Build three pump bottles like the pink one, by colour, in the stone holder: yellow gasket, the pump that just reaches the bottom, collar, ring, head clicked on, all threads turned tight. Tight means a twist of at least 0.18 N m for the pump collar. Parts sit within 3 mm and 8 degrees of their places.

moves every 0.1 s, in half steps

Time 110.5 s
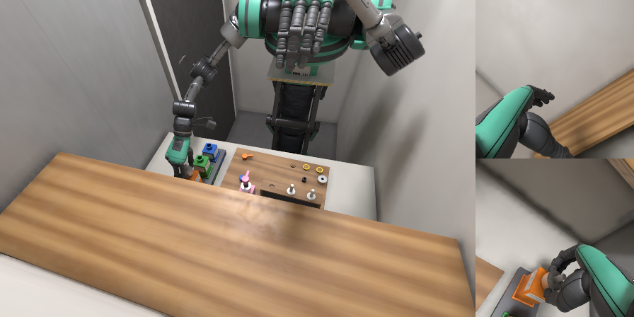C552 R443673374500600500454500411029t515525624i523568625m507570625r491540560l479539554e454643480 L519558349485587452525550583096t515512623i521394624m504394625r487393622l472396602e597585396

R499504498503616500500
R500504500501616502500m499493498r500501498l500501498
R500502500501608502500t501510498i500496499m499495499
R500502500503568500500t500503500i500499500m500498500r499500500l500500501
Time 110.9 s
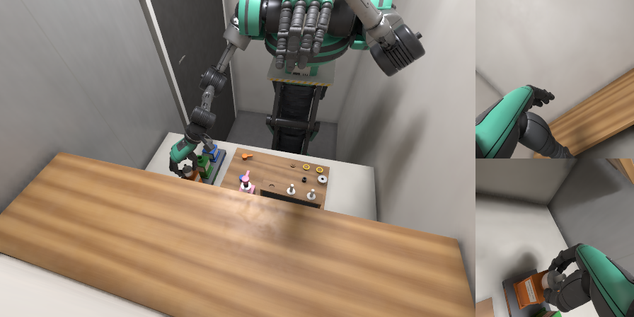C552 R443673374500600499408499462029t515525624i524568625m506570625r491541558l479540552e465647468 L519558349485587452525550583096t515512623i521394624m504394625r487393622l472396602e597585396

R500500500503516500500t500499500i500501500m501500500r500499501
R500498503503456500500t500499500m501501500
R500498503502412499500t500499500i500502500m500502500
R500498503500392500500t500498500i500503500m500503500
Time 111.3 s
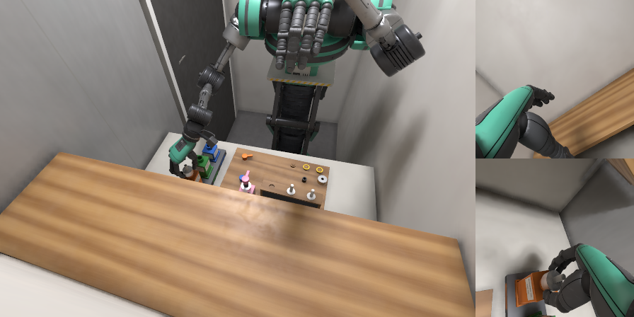C552 R443672374500600501423500437033t515523624i524570625m507572625r491540559l479540554e462647471 L519558349485587452525550583096t515512623i521394624m504394625r487393622l472396602e597585396

R501498502500386500500t500496500i500504500m500504500
R500498500500384500500
R500498500499384498500i500503500r500500502l500500501
R500496500498386497500l500500502
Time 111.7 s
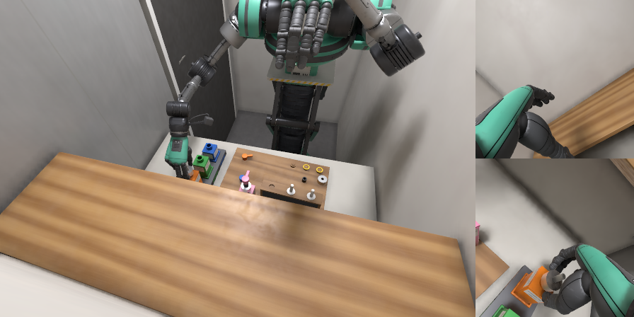C552 R443673375499600501493501400040t515519624i524574625m507575625r491540560l479539554e453642480 L519558349485587452525550583096t515512623i521394624m504394625r487393622l472396602e597585396

R499496498498386497500t500504500i500497500m499497500r499500507l500500506
R499496498498386497500t500506500i500495500m499495500
R500496497498392497500i500495500m500495500
R503496498499432498500t500502500i500499500m500499500
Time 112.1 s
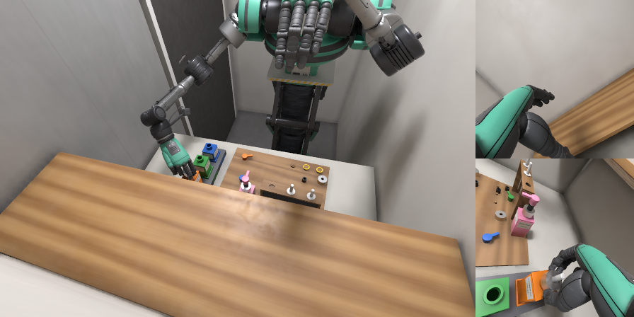C552 R443673374500600501558501418032t515523625i524571626m506571625r490540566l478539560e452634470 L519558349485587452525550583096t515512623i521394624m504394625r487393622l472396602e597585396

R502498499497482500500t500507499i500497499m500497499r500501499l501500499
R500502503500544500500t501512497i499494499m500495498r500500497l501500497
R498502504501588502500t501514497i499493499m500493498
R500502503500610500500t502514497i499493499m500492498r500500497l501500497
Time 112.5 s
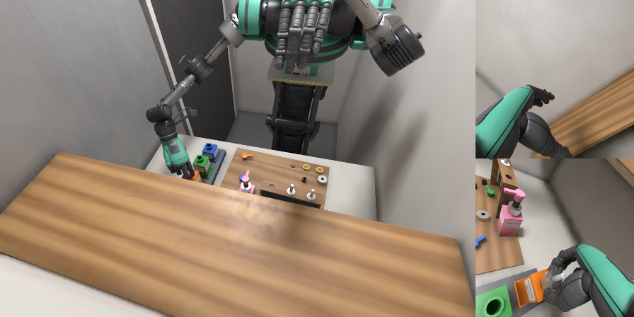C552 R442673374499600501532501405029t515526624i524569625m506570625r490540563l479540557e451636475 L519558349485587452525550583096t515512623i521394624m504394625r487393622l472396602e597585396

R501504502498612501500r500500497l501500498
R502504499500614500500t502513497l501500498
R503504498500614500500t502511497m500494498r500500497l500500498
R500504497500614500500t502509498i499495499m500496499l500500498
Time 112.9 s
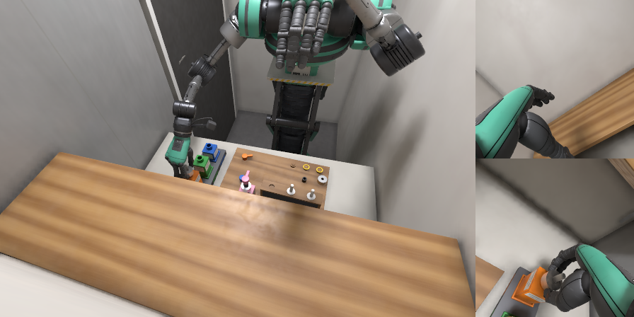C552 R443673374500600500463500407029t515525624i524568625m506569625r490540561l479540555e453642480 L519558349485587452525550583096t515512623i521394624m504394625r487393622l472396602e597585396

R499504498500614500500t502508498i499496499r500501497l500500498
R500504500503616500500i499497499l500501498
R500504500503608500500r500501498l500501498
R502502499503570500500t502512498i499495499m499495499r500501498
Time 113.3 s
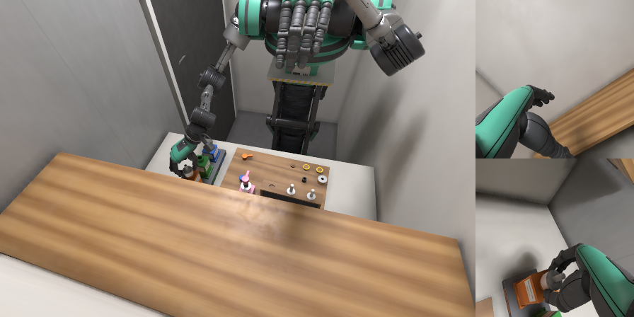C552 R443673374500600499405499468029t515525624i524569625m506569625r490541557l478541552e464646468 L519558349485587452525550583096t515512623i521394624m504394625r487393622l472396602e597585396

R502502499503528500500t502514497i499494499m499494498l500501499
R501502502503506500500t502515497r500501499l500501499
Rr500502499
Rt502513497
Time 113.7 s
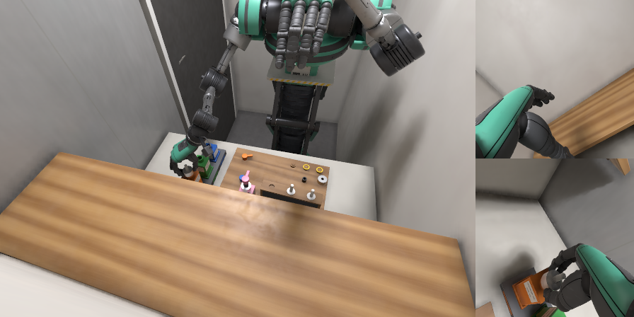C552 R443673374499600500404499473028t515525624i523569625m506569625r490542556l478542551e466646465 L519558349485587452525550583096t515512623i521394624m504394625r487393622l472396602e597585396

Rt501512498m500495499
Rt501508498i500496499m500497499
R500500500500498500500t500502500i500499500m500499500r500499500
R498500501500482500500t500499500i500501500m500501500
